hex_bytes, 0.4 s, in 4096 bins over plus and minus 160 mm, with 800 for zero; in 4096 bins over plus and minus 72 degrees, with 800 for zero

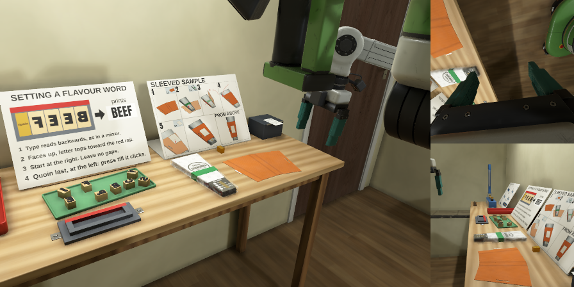R 278 286 774, -11 99 2, 52 8 -85, 94. Base. Camera 539, 2 39 92, 100 -6 0

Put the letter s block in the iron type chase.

800800800800800800000B368D8932
